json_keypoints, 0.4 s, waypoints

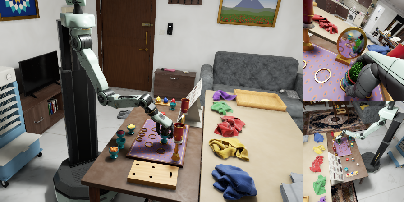R 663 341 866, -8 11 -99, 80 60 0, 52, tips 20 19 149, 31 90 150, 8 90 150, -13 51 68. Base. Camera 1737 -414 1642, -79 47 -39, 50 87 5
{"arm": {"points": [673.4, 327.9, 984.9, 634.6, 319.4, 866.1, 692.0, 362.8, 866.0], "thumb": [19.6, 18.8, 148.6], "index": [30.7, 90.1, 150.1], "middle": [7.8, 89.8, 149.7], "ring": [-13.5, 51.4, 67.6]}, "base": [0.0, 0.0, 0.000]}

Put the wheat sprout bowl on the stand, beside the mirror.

{"arm": {"points": [673.5, 328.2, 974.9, 640.5, 324.0, 856.1, 686.4, 358.7, 856.0], "thumb": [20.3, 35.1, 146.0], "index": [29.8, 82.8, 148.3], "middle": [7.8, 81.1, 147.6], "ring": [-13.4, 51.1, 67.8]}, "base": [-0.2, 0.0, 0.000]}
